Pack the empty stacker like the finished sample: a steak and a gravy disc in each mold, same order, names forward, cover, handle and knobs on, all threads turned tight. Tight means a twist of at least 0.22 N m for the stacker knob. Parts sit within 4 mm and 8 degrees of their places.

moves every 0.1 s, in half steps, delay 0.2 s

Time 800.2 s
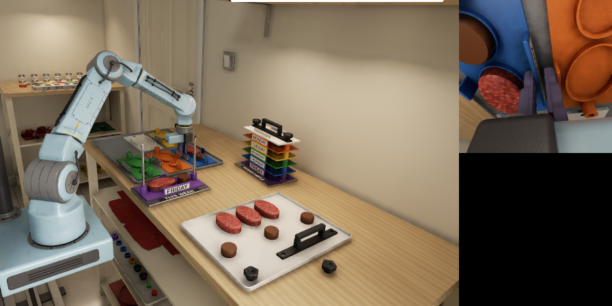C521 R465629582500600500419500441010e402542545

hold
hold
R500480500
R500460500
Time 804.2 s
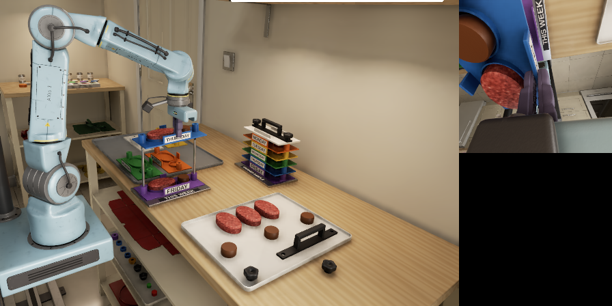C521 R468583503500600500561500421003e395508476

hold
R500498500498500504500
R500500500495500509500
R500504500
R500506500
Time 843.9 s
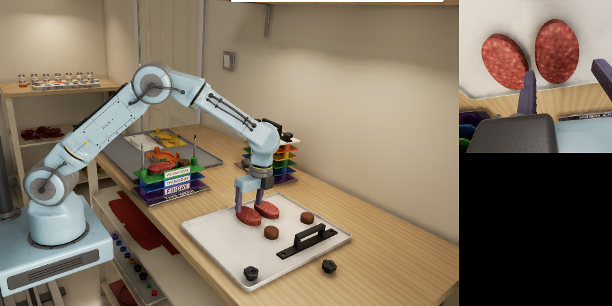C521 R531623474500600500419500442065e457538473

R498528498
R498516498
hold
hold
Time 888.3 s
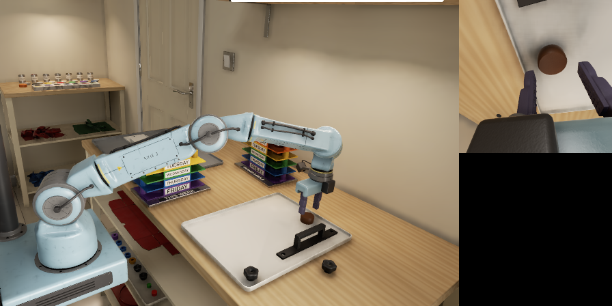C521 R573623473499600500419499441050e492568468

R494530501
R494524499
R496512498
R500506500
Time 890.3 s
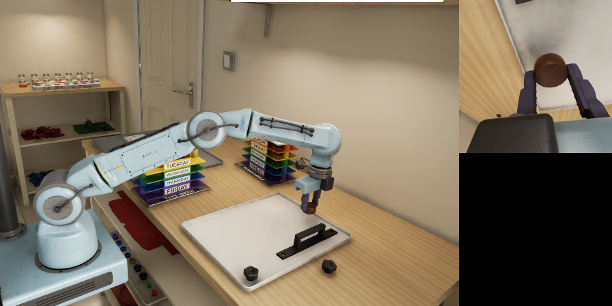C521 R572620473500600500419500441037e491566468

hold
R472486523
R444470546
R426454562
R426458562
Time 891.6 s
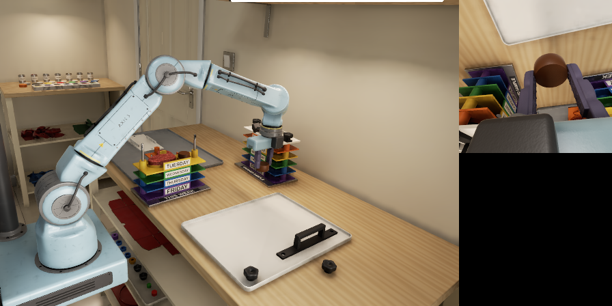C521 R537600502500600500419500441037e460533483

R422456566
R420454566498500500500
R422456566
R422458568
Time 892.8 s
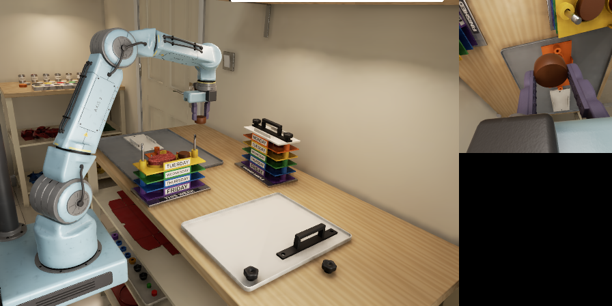C521 R485579545500600500419500441037e426520489

R459592534
R459594532
R457598534
R459594532
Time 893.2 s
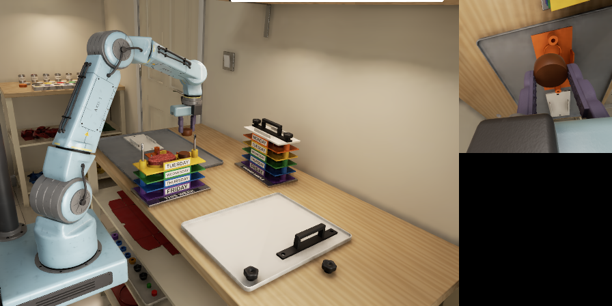C521 R473596555500600500419500441037e423522495

R467580527
R474560521
R485532512
R494510503
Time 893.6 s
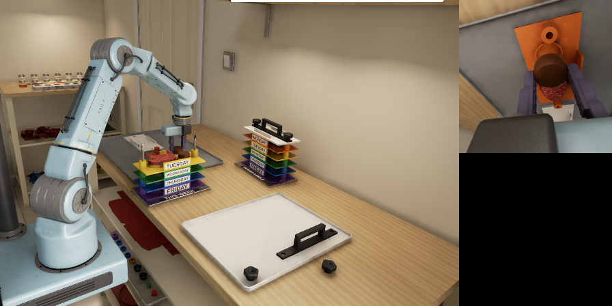C521 R464616562500600500419500441037e422527504

hold
hold
R500520500
R500540500
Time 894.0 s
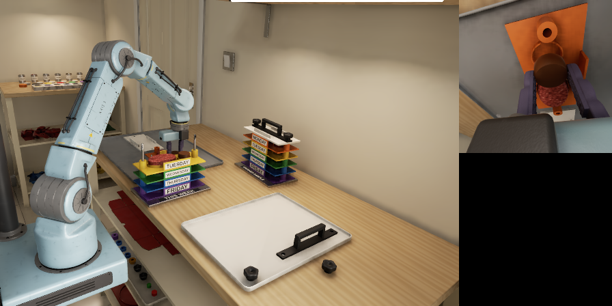C521 R463621563500600500419500441037e422529506

R500542500
R500530500500500500510
R500514500500500500509
hold
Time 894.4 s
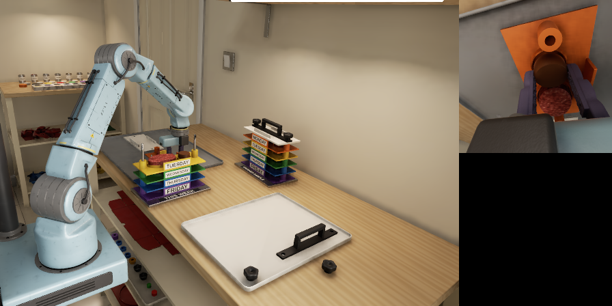C521 R463627563500600500419499441037e423531509

hold
hold
hold
R502464502
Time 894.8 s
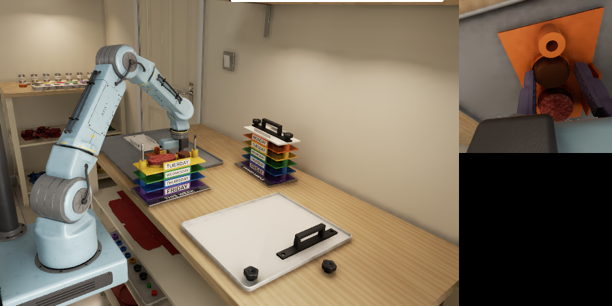C521 R463629563500600500419500441046e423532510

R500434502
R474446503
R444478506500500500465
R424498506
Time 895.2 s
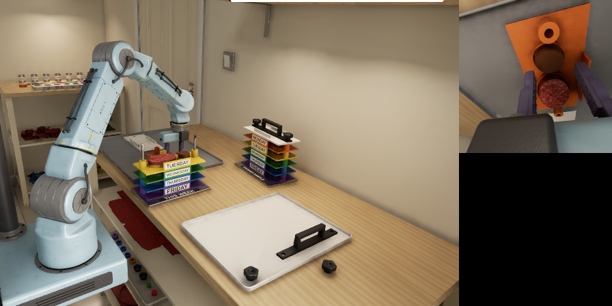C521 R462620563500600500419500441046e422529507

R422504504
R434508505
R448510503
R472508501
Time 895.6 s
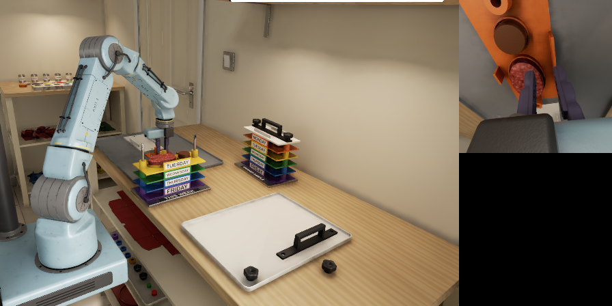C521 R446619564500600500419500441015e414526504

hold
hold
R500500500
R500504500
R498520500
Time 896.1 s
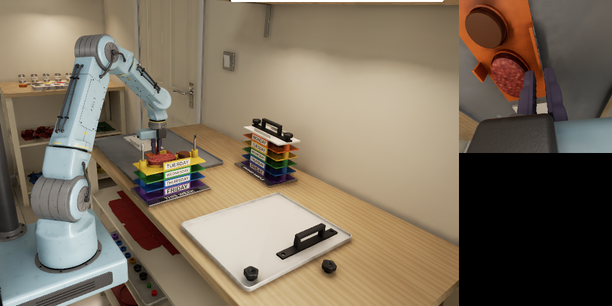C521 R441621564500600500419500441011e411525504

R498536500
R496540498
R496532498
R498518498
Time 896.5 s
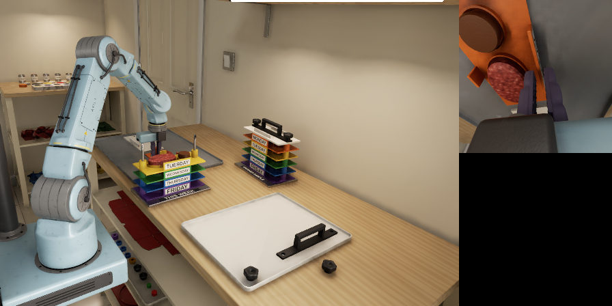C521 R441625565499600500419499441011e411527506

R500506500
hold
R500500500500500498489
hold
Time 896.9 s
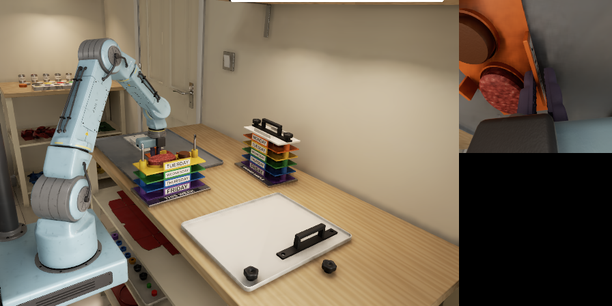C521 R441629564499600500419499441011e412528508

hold
hold
hold
hold
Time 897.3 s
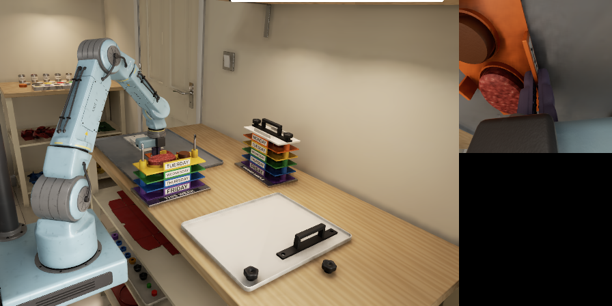C521 R441629564500600500419500441004e411528508

hold
hold
R500480500
R500462500
R500454500
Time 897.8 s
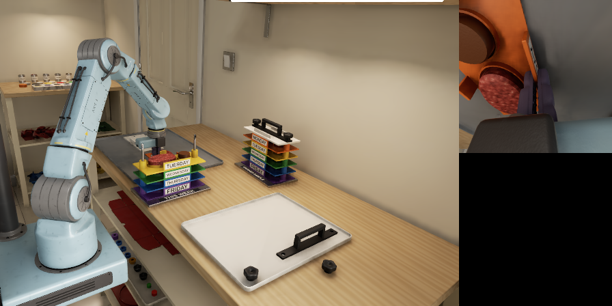C521 R441629564500600500419500441003e411528508

R500456502
R500472502
hold
hold
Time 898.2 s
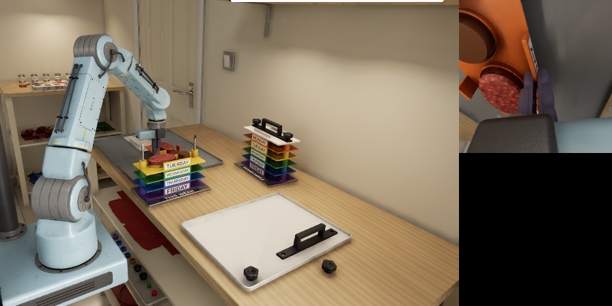C521 R441620564500600500419500441003e410525504

hold
R505464487502492500500
R510426477502484500500
R515402468502478500500
R515402470500476500500
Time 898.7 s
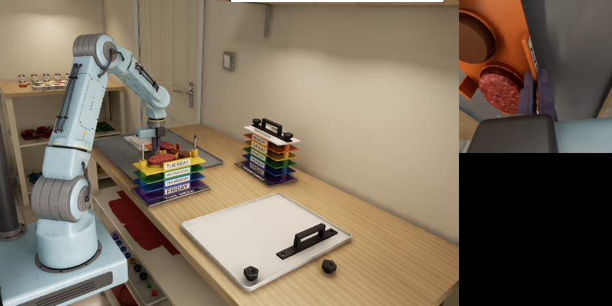C521 R441618564500600500421500439003e410524502

R515398470500476500500
R517398464500476500500
R520408458500472500500
R523424449500470500500
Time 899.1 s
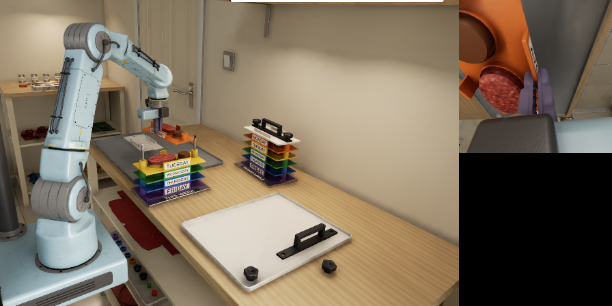C521 R444596557500600500432500427003e410517489

R521448452500466498500
R520468458500464498500
R516484462500464500500
R518490458500464500500
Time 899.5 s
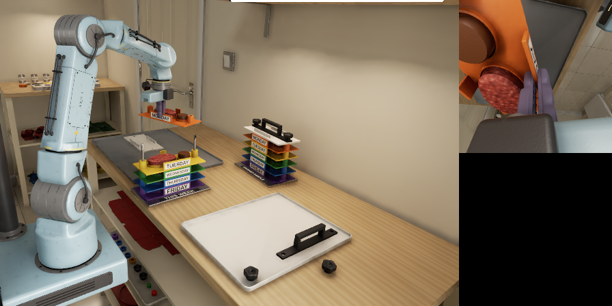C521 R449580546500600500451500413003e411512477

R521494452500462500500
R521498452500464500500
R521498452502464500500
R521498452502464500500
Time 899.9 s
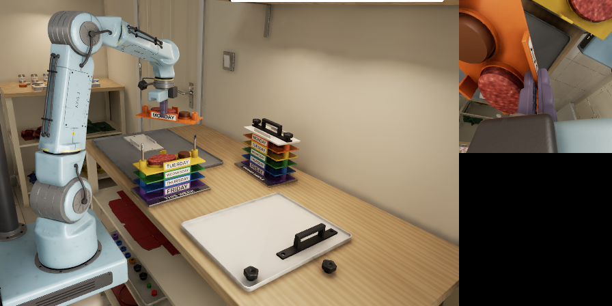C521 R453578537500600500477500403003e411510470

R523498449500462500500
R523498451500464500500
R521498450500464500500
R521500450500462500500
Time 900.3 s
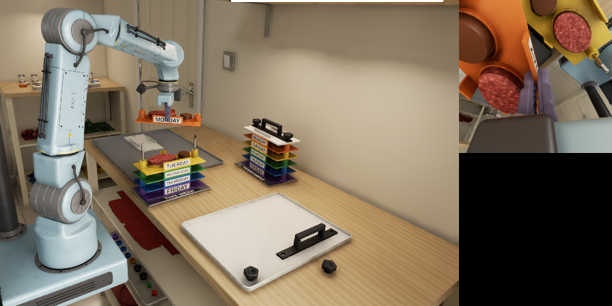C521 R458578527500600500504500400003e410509463

R521502452500462500500
R521504452502464500500
R521508452502464500500
R521512452502466500500
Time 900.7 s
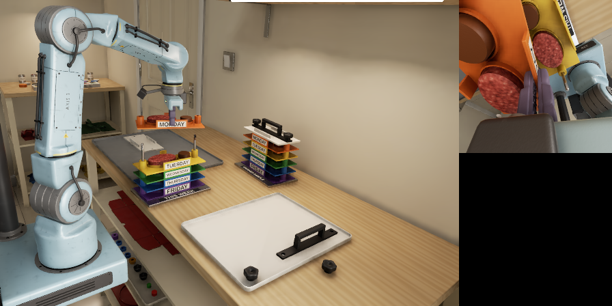C521 R462578516500600500532500405003e409508458

R518518458500470500500
R515520466500474500500
R508512481
R501504494500496500500
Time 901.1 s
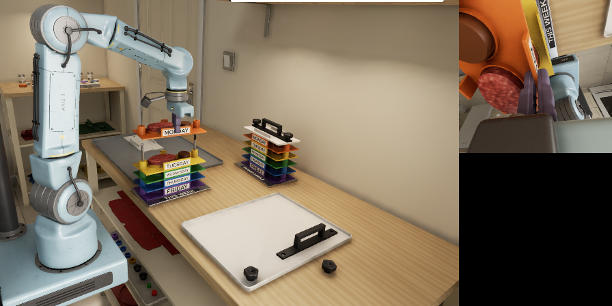C521 R467581506500600500555500417003e408508454

R500498500
hold
hold
hold
R500502500
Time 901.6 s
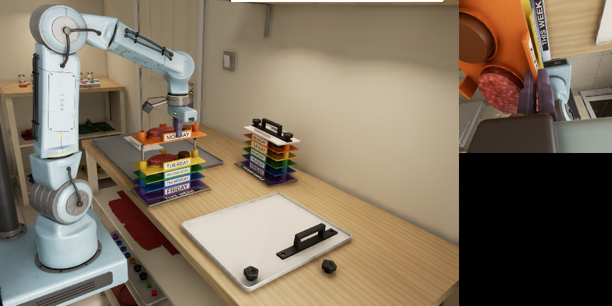C521 R468583503501600500561500421003e408508453

R500506500
R500508498
R498510498
R498510500
R500508500
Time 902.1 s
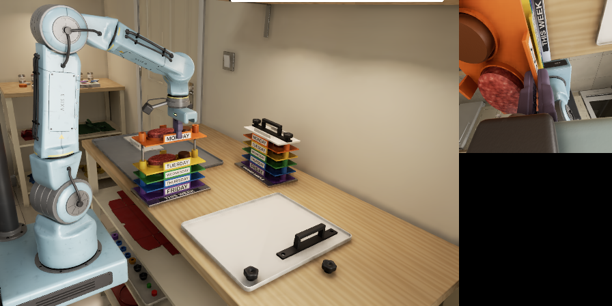C521 R468584503501600500561500421003e409508454

R500508500
hold
hold
R500504500
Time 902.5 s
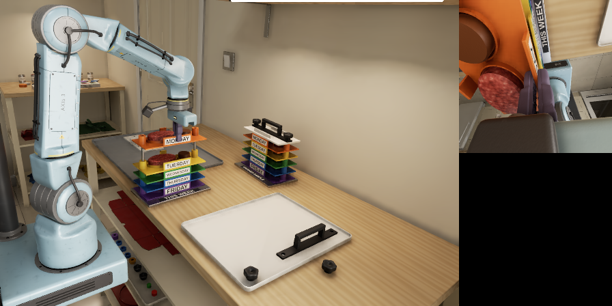C521 R468586503501600500561500421003e409508454

R500534500
R500562500
R500560500
R500540500502500500510
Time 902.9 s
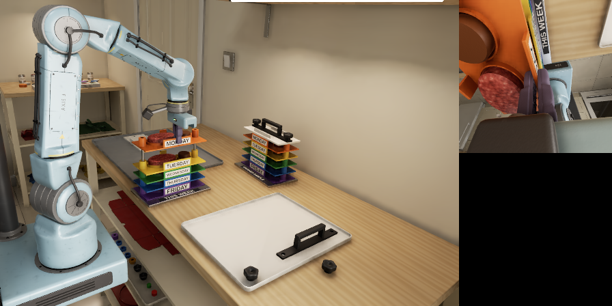C521 R468590503501600500561500421003e410508455

R498518500502500500506
hold
hold
hold
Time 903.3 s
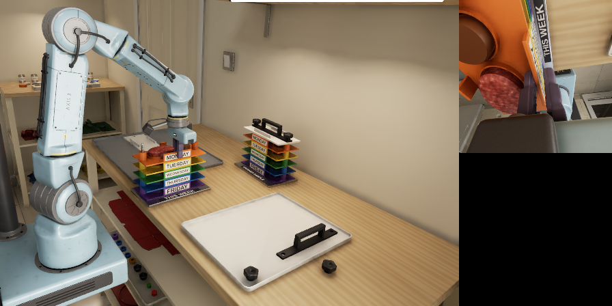C521 R468599503501600501561500421012e412509459

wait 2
R498492502
R498458502
R497430506500502500500
R483444532500512500500
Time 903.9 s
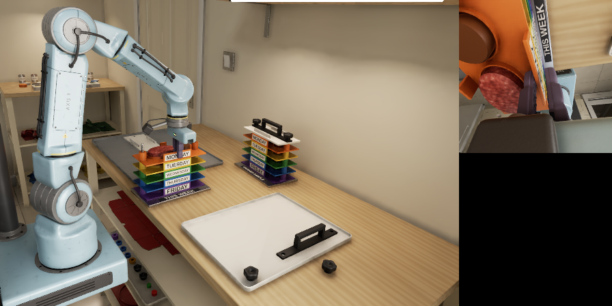C521 R468599503501600501561500421012e412509459

R468474562498522500500
R458488581498530502500
R453488589500534502500
R451492591500536500500
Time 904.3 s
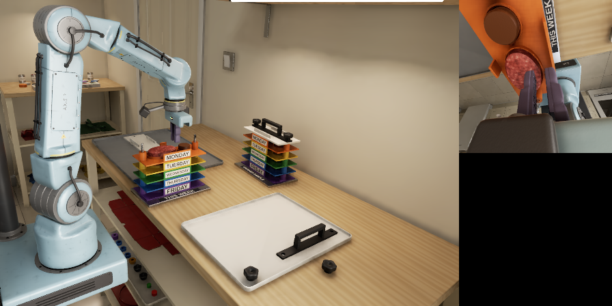C521 R464588510501600500554500416012e409508457

R451498591500536500500
R453510589500536500500
R452522587500534500500
R454532585500532500500
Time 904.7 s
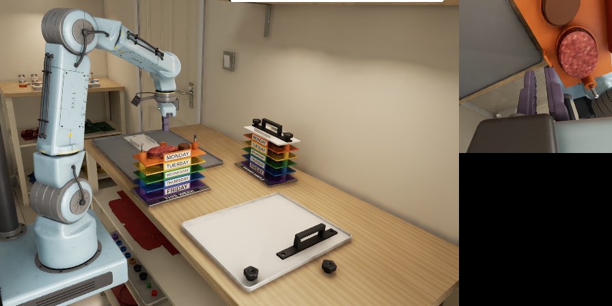C521 R453586529500600500530500405012e411509465

R454536585500534500500
R454538585500534500500
R454538585502534500500e489526571
R454538587502534500500
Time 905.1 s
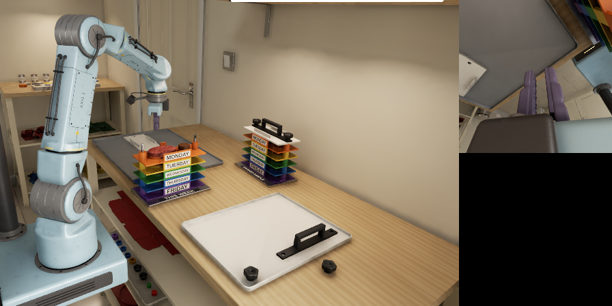C521 R443592548500600499504499400012e411513479

R454536585500532500500
R454536585500532500500
R454538585500534500500
R454538585502534500500
